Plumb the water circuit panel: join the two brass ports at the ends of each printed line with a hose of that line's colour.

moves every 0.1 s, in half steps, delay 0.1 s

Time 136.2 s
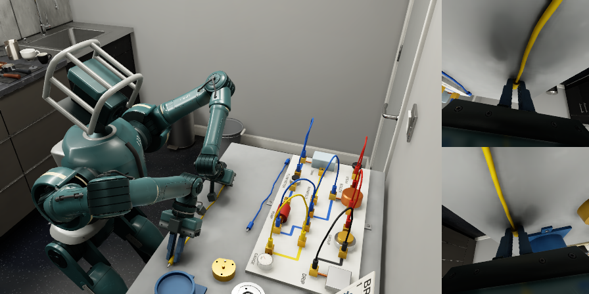C533 R464709429478582448592500460012e440627403 L502708517526578558409500540012e498629550

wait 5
R500500500500502500500 L498502502
R500498500500502498500 L498498502498498502500e496492504
R500490500502504494500 L498492500494498502500
R500482502502508488500 L498482498490498502500
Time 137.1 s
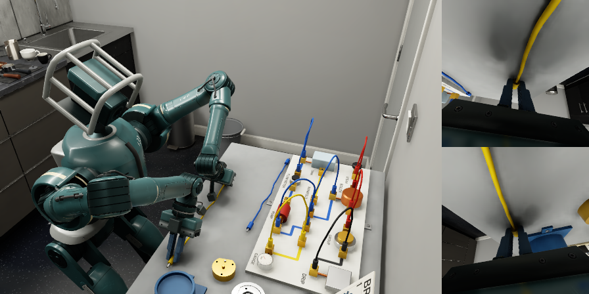C533 R464709429477582448591499460012e440627403 L502708517525578557408500540012e498628550

R500474504505514484500 L498474498486498504500
R502468504507518480500 L498468496482498505500
R502466506509520476500 L498466494478498505500
R502466506509520472500 L498464494476498505500
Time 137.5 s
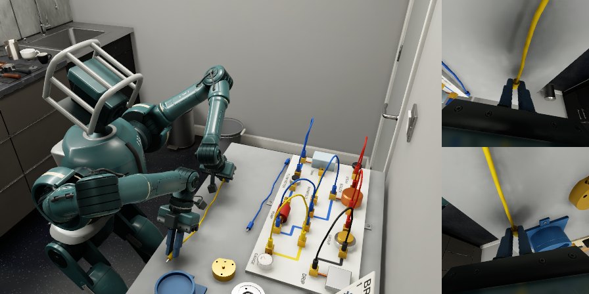C533 R464703430483586453587491451012e434623400 L502703517522584549408502538012e496626558

R502468506507520474500 L496466496478498507500
R504472506507518478500 L496472496480498505500
R504478504505514482500 L498478496484498503500
R502484502502510488500 L500484496490498504500
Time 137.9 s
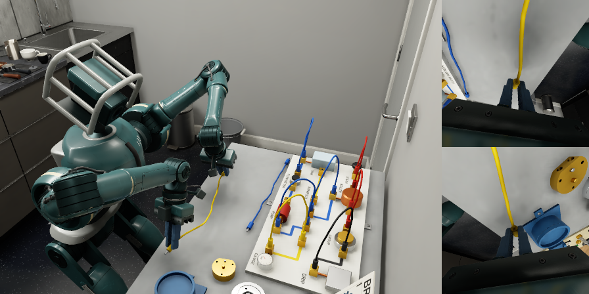C533 R465696431494592461574478437012e425619396 L501696515517593533407504536012e493625571

R500492502502506492500 L500492498494498502500
R500498500
hold
hold
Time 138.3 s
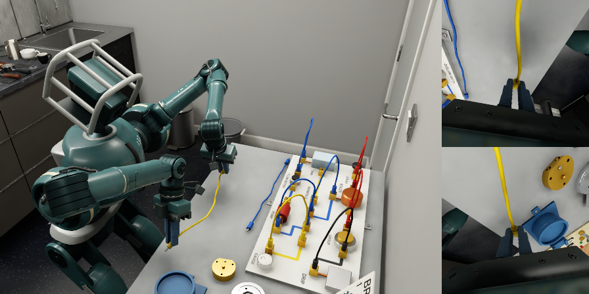C533 R465694432497592462571475434012e423619396 L501694515516594529407505535012e493626572

hold
L500500500 B500502500
B500506500
B500510500
B500515500
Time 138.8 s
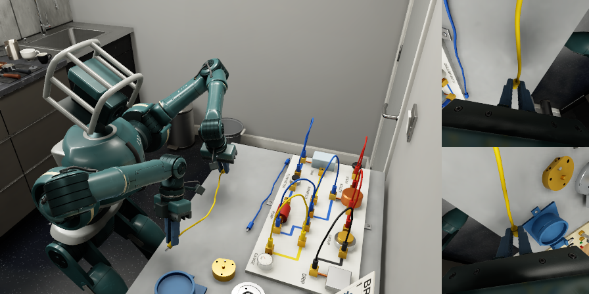C533 R465694432497592462571475434012e424619397 L501694516516594530407505535012e493626573

B500519500
B500522500
B500525500
B500528500
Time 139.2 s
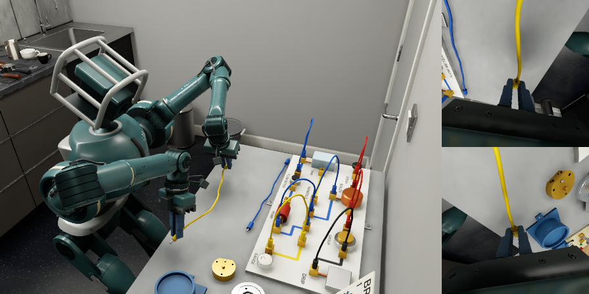C533 R468694440497592462571475434012e427619404 L504694523516594530407505535012e496626580

B500531500
B500533501
B500535501
B500537500
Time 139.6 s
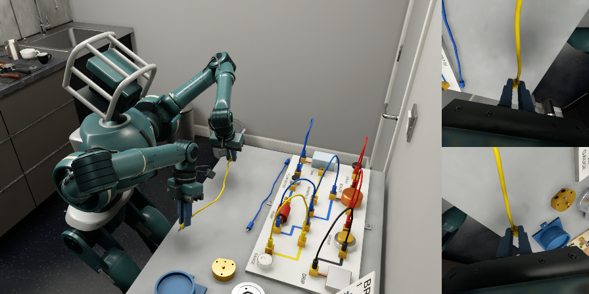C533 R474694454497592462571475434012e433619420 L510694537516594530406505535012e502626596

B500538500
B500538500
B500538500
B500538500
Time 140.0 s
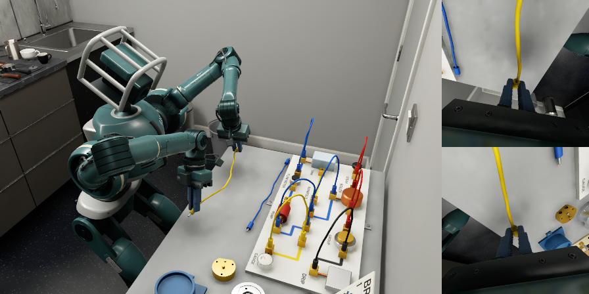C533 R480694469497592462571475434012e439619435 L516694553516594530406505535012e508626611

B500537500
B500535500
B500533500
B500531500
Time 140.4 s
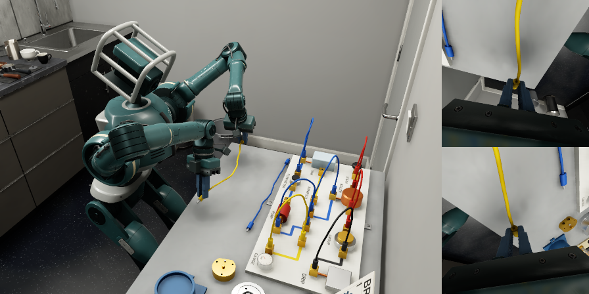C533 R486694484497592462571475434012e445619450 L521694567516594530406505535012e514626626

B500528500
B500525500
B500522500
B500519500
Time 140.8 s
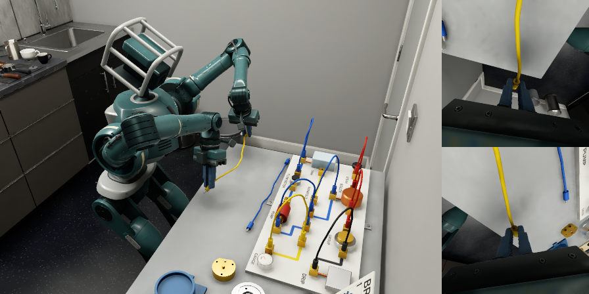C533 R490694495497592462571475434012e449619460 L526694578516594530406505535012e518626636

B500515501
B500510501
B500506500
hold
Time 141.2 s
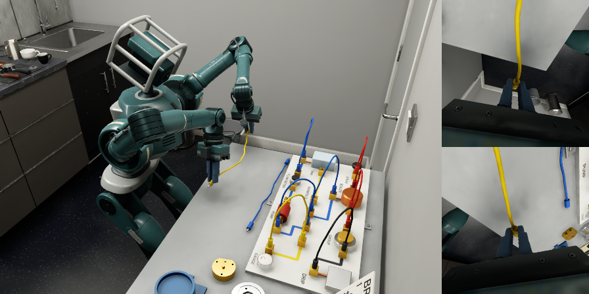C533 R492694501497592462571475434012e451619465 L528694584516594530406505535012e520626641

hold
hold
R500494500500502496500 L500494500498500500500
R500488500502506492500 L500488500494500502500
